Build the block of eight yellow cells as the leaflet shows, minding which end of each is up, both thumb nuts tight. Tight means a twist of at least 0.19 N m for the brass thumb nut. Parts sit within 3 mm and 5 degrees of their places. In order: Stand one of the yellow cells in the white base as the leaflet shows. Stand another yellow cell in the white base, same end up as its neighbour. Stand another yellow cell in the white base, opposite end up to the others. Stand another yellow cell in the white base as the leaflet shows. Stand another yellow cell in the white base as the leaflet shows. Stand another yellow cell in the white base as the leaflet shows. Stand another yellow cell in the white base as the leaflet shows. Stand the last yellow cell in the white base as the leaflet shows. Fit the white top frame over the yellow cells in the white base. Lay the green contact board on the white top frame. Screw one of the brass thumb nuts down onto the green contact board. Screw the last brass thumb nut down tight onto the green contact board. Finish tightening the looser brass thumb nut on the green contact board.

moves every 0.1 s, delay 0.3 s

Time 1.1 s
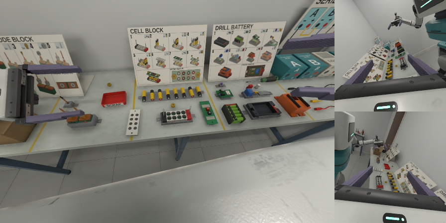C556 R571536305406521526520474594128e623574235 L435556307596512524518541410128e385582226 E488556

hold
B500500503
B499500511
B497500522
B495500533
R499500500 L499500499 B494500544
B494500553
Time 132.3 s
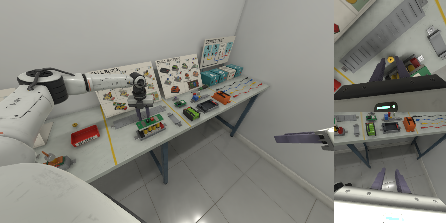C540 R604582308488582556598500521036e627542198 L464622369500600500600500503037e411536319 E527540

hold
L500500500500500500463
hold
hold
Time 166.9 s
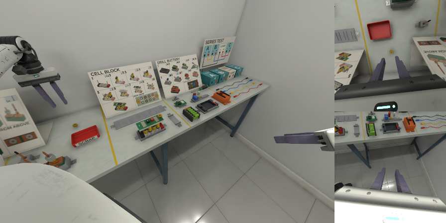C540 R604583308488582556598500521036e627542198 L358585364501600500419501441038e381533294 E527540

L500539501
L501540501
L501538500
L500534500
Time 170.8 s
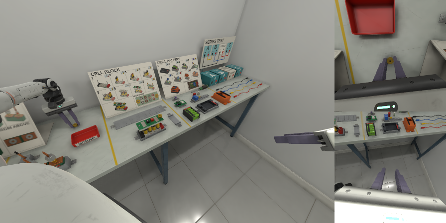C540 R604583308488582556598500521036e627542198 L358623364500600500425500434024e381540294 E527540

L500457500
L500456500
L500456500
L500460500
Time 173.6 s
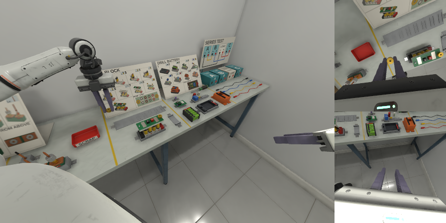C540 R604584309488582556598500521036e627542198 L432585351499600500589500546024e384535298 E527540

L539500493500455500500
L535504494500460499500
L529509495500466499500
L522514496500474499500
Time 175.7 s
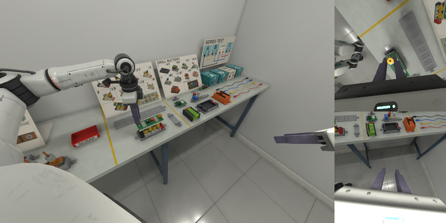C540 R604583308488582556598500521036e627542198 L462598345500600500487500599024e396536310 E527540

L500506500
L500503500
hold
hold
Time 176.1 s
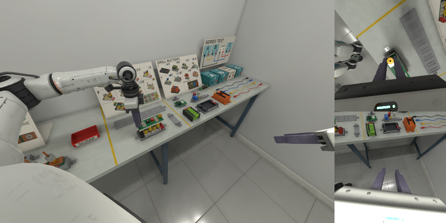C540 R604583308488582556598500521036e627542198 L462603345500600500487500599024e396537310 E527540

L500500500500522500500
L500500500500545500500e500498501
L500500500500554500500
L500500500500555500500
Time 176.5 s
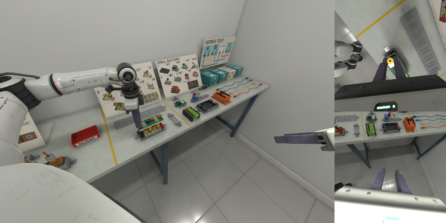C540 R604583308488582556598500521036e627542198 L462603345500600500492500600024e396537310 E527540

L500500500500555500500
L500500500500554500500
L500501500500554500500e500498501
L500501500500555500500
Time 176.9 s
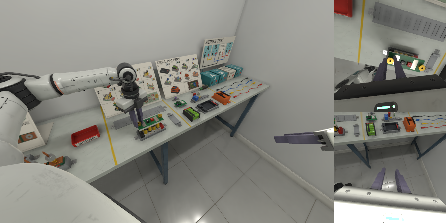C540 R604583308488582556598500521036e627542198 L462603345500600500574500568024e396537310 E527540

L500500500500555500500
L500500500500555500500
L500500500500555500500
L500500500500554500500e499498500
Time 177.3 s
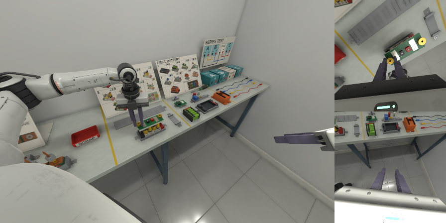C540 R604583308488582556598500521036e627542198 L462603346500600500600500492024e396537310 E527540

L500501500500554500500
L500501500500555500500
L500500500500555500500
L500500500500555500500
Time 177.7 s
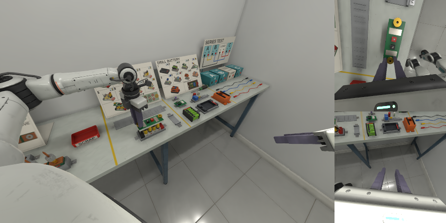C540 R604583309488582556598500521036e627542198 L462604346500600500562500422024e396537310 E527540

L500500500500554500500
L500500500500554500500e499498500
L500501500500555500500
L500501500500555500500
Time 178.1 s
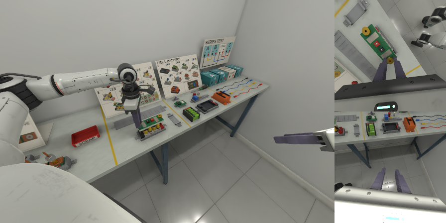C540 R604583308488582556598500521036e627542198 L462604345500600500485500401024e396538310 E527540

L500500500500555500500
L500500500500555500500
L500500500500554500500e500498501
L500501500500554500500
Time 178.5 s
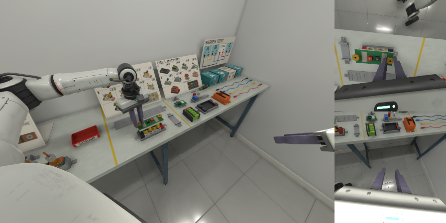C540 R604583308488582556598500521036e627542198 L462604345500600500417500445024e396537310 E527540

L500501500500555500500
L500501500500555500500
L500500500500555500500
L500500500500551500500e500498501
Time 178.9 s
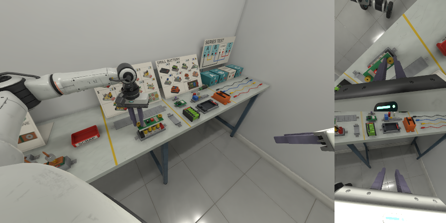C540 R604583308488582556598500521036e627542198 L462604345500600500401500513024e396537310 E527540

L500500500500532500500
hold
hold
L500500500500500500500
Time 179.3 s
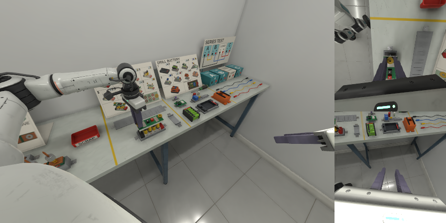C540 R604583308488582556598500521036e627542198 L462603345500600500439500580024e396537310 E527540

L500500500500500500510
L500500500500500500507
hold
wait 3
L500500500500497500500
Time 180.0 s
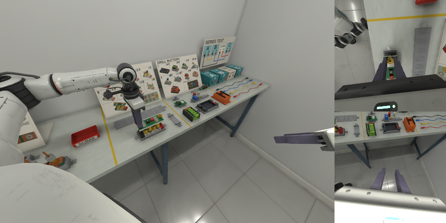C540 R604583308488582556598500521036e627542198 L462604345500600500441500580031e396537310 E527540

L500500500500477500500
L500500500500456500500
L500501500500447500500
L500501500500446500500
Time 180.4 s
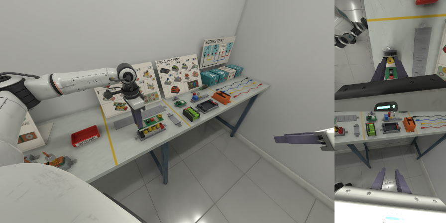C540 R604583308488582556598500521036e627542198 L462604345500600500439500579031e396537310 E527540

L500500500500445500500e500498501
L500499500500445500500
L500500500500445500500
L500500500500445500500
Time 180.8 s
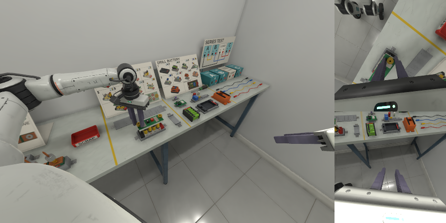C540 R604583308488582556598500521036e627542198 L462604345500600500400500508031e396537310 E527540

L500500501500445500500
L500500500500446499500e499498500
L500500500500446499500
L500500500500445500500
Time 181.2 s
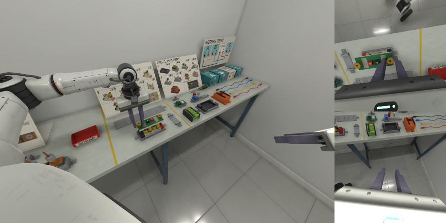C540 R604583308488582556598500521036e627542198 L462604345499600500427500432031e396537310 E527540

L500500500500445500500
L500500500500445500500
L500500500500445500500e499498500
L500500500500445500500
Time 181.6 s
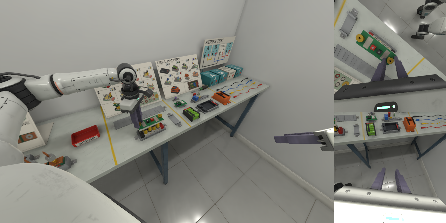C540 R604583308488582556598500521036e627542198 L462604345500600500500500400031e396537310 E527540

L500500500500445500500
L500501500500445500500
L500500500500445500500
L500499500500445500500e500498501
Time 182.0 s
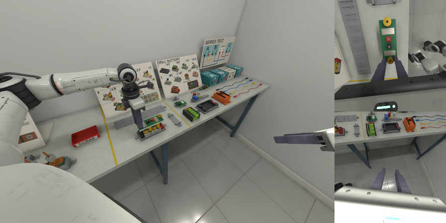C540 R604583309488582556598500521036e627542198 L462604345500600500574500433031e396537310 E527540

L500500500500445500500
L500500501500446500500
L500500500500446500500
L500500500500445500500
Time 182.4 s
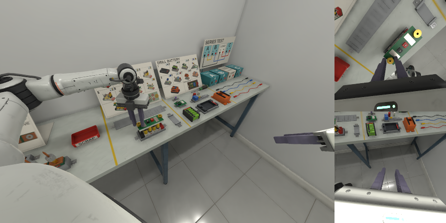C540 R604583308488582556598500521036e627542198 L462604345500600500600500499031e396537310 E527540

L500500500500445500500e500498501
L500500500500445500500
L500500500500445500500
L500500500500449500500
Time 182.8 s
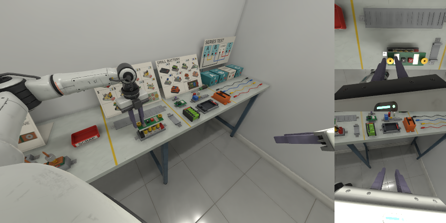C540 R604583308488582556598500521036e627542198 L462604346500600500569500573031e396537310 E527540

L500500500500468500500
hold
hold
L500500500499500500469
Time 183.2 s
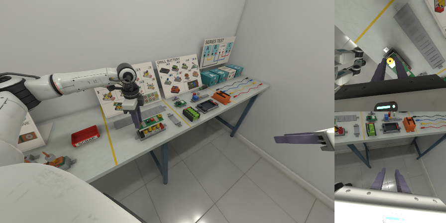C540 R604583308488582556598500521036e627542198 L462604346500600500495500600031e396537310 E527540

hold
hold
hold
hold
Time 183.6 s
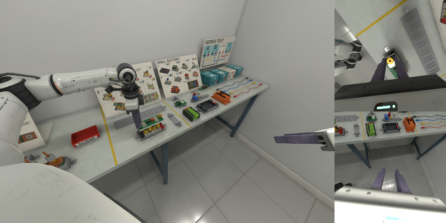C540 R604583308488582556598500521036e627542198 L462604346500600500485500599031e396537310 E527540

hold
L500500500501504500500
L500500500501523500500
L500500500500544500500e500497501
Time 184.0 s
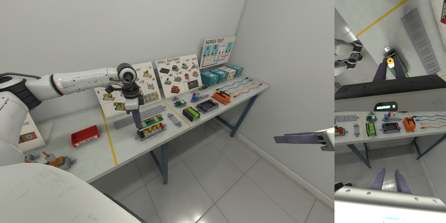C540 R604583308488582556598500521036e627542198 L462604345500600500485500599024e396537310 E527540

L500500500500553500500
L500500500500554500500
L500500500500555500500
L500500500500555500500
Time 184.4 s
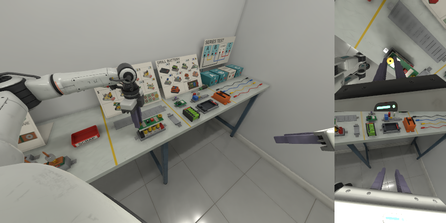C540 R604583309488582556598500521036e627542198 L462604345500600500529500596024e396537310 E527540

L500500500500555500500
L500500500500555500500e499498500
L500500500500555500500
L500500500500555500500
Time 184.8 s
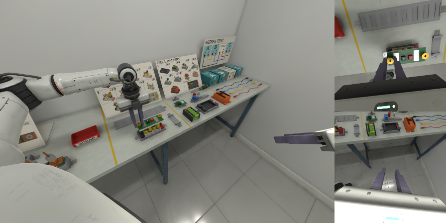C540 R604583308488582556598500521036e627542198 L462604345500600500590500544024e396537310 E527540

L500500500500555500500
L500500500500555500500
L500500500500555500500e499498500
L500500500500555500500
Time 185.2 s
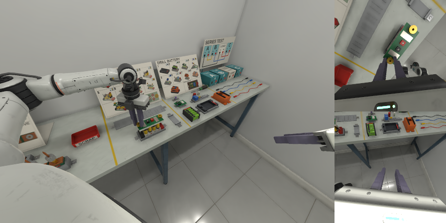C540 R604583308488582556598500521036e627542198 L462604345500600500589500454024e396537310 E527540

L500500500500555500500
L500500500500555500500
L500500500500555500500
L500500500500554500500e499498500
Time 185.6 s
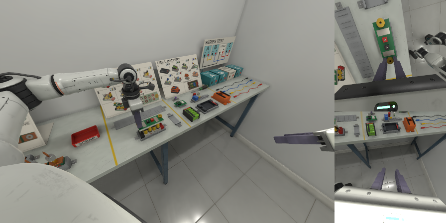C540 R604583308488582556598500521036e627542198 L462604345500600500526500403024e396537310 E527540

L500500500500554500500
L500500500500555500500
L500500500500555500500
L500500500500555500500
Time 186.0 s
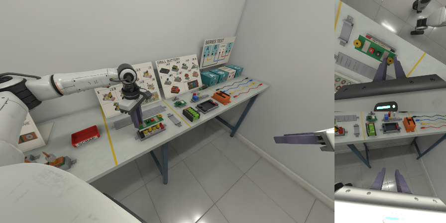C540 R604583308488582556598500521036e627542198 L462604345500600500456500410024e396537310 E527540

L500500500500555500500e500498501
L500500500500555500500
L500500500500555500500
L500500500500555500500
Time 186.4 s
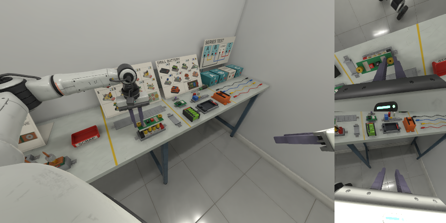C540 R604583308488582556598500521036e627542198 L462604345500600500404500472024e396538310 E527540

L500500500500555500500
L500500500500551500500
L500500500500532500500e500497501
hold
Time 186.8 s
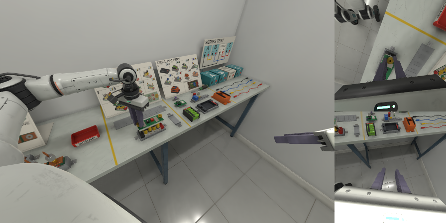C540 R604583308488582556598500521036e627542198 L462604345500600500415500552024e396537310 E527540

L500500500500502500500
hold
hold
L500500500500500500510
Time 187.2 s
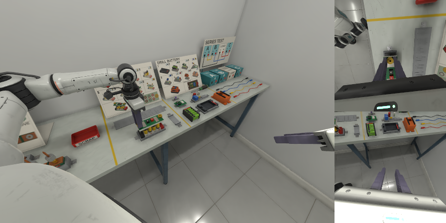C540 R604583309488582556598500521036e627542198 L462604345500600500441500580024e396537310 E527540

L500500500500500500508
hold
hold
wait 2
L500500500500496500500
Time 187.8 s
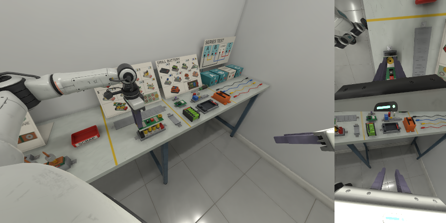C540 R604583308488582556598500521036e627542198 L462604345500600500441500581032e396537310 E527540

L500500500500477500500
L500500500500456500500
L500500500500447500500
L500500500500445500500
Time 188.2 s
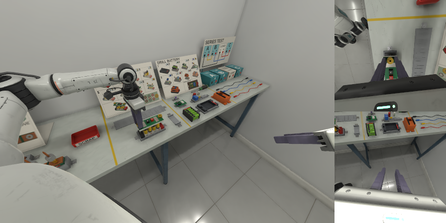C540 R604583308488582556598500521036e627542198 L462604345500600500430500571032e396537310 E527540

L500500500500445500500
L500500500500445500500e500498501
L500500500500445500500
L500500500500446500500
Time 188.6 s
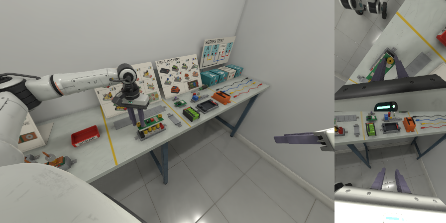C540 R604583308488582556598500521036e627542198 L462604345500600500400500498032e396538310 E527540

L500500500500446500500
L500500500500445500500
L500500500500445500500e499498500
L500500500500445499500
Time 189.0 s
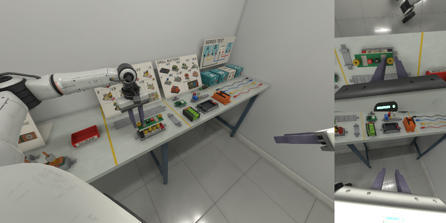C540 R604583308488582556598500521036e627542198 L462604345500600500426500432032e396537310 E527540

L500500501500445499500
L500501500500445500500
L500500500500445500500
L500499500500445500500e500497501
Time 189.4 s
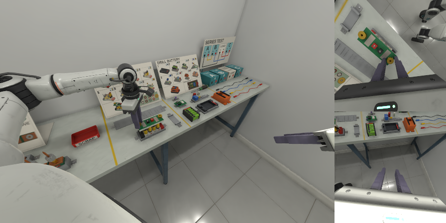C540 R604583309488582556598500521036e627542198 L462604346500600500511500401032e396537310 E527540

L500500500500445500500
L501500500500446500500
L500500500500446500500
L500500500500445500500
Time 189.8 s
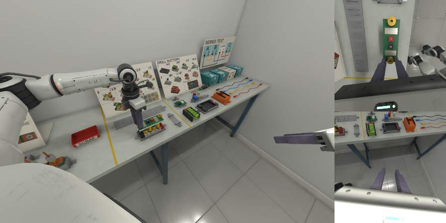C540 R604583308488582556598500521036e627542198 L462604346500600500574500433032e396537310 E527540

L500500500500445500500
L500500500500445500500e500498501
L500500500500445500500
L500500500500445500500
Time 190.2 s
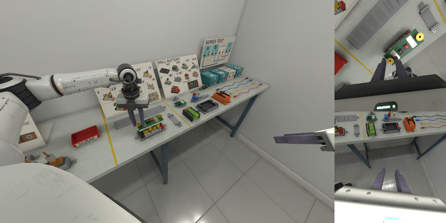C540 R604583308488582556598500521036e627542198 L463604345500600500598500519032e396538310 E527540

L499500500500445500500
L499500500500445500500
L500500500500445500500e500498501
L501500500500449500500
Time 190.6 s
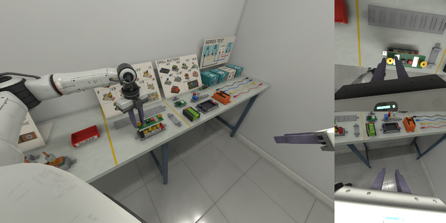C540 R604583308488582556598500521036e627542198 L462604346500600500561500580032e396537310 E527540

L501500500499469500500
L500500500499489500500
hold
L500500500500500500469
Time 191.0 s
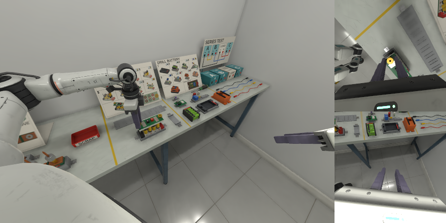C540 R604583308488582556598500521036e627542198 L462604346500600500489500599032e396537310 E527540

hold
hold
hold
hold
hold
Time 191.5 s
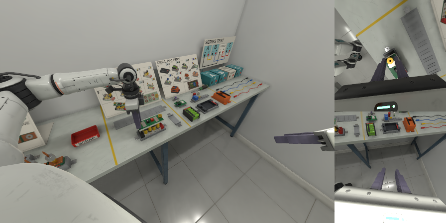C540 R604583308488582556598500521036e627542198 L462604346500600500485500599024e396537310 E527540

L500500500500504500500
L500500500500523500500
L500500500500544500500
L500500500500553500500
L500500500500554500500e499497501
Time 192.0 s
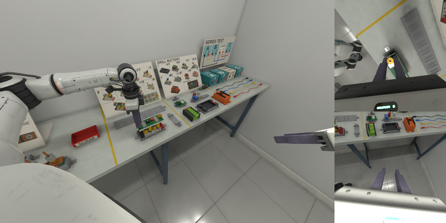C540 R604583308488582556598500521036e627542198 L462604346500600500487500599023e396537310 E527540

L500500500500555500500
L500500500500555500500
L500500500500555500500
L500500500500555500500
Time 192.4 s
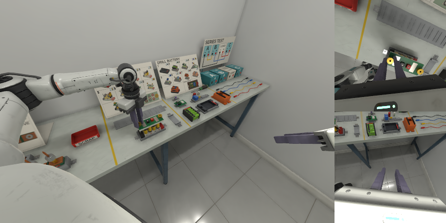C540 R604583308488582556598500521036e627542198 L462604345500600500564500576023e396537310 E527540

L500500500500555500500
L500500500500555500500e499497501
L500500500500555500500
L500500500500555500500
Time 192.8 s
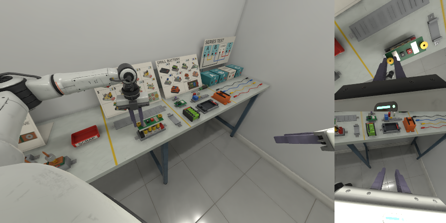C540 R604583308488582556598500521036e627542198 L462604345500600500600500504023e396537310 E527540

L500500500500555500500
L500500500500555500500
L500500500500555500500
L500500500500555500500
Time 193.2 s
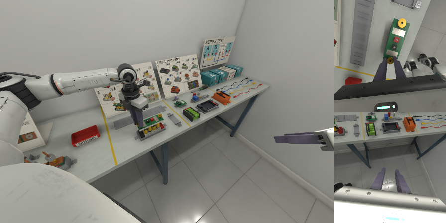C540 R604583308488582556598500521036e627542198 L462604345500600500570500429023e396537310 E527540

L500500500500555500500e500498501
L500500500500554500500
L500500500500554500500
L500500500500555500500
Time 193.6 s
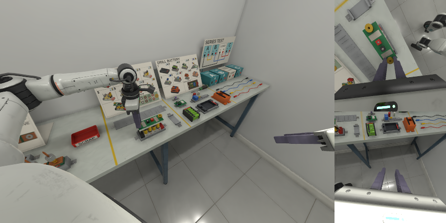C540 R604583308488582556598500521036e627542198 L462604345500600500505500400023e396537310 E527540

L500500500500555500500
L500500500500555500500e500497501
L500500500500555500500
L500500500500555500500
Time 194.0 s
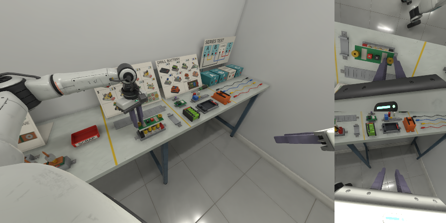C540 R604583308488582556598500521036e627542198 L462604345500600500430500428023e396537310 E527540

L500500500500555500500
L500500500500555500500
L500500500500555500500
L500500500500551500500e500498501
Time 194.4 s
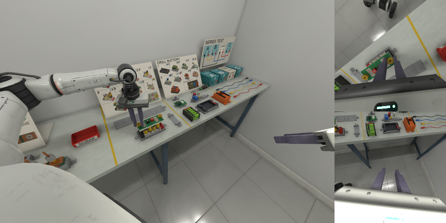C540 R604583308488582556598500521036e627542198 L462604346500600500401500513023e396537310 E527540

L500500500500532500500
hold
L500500500500502500500
hold
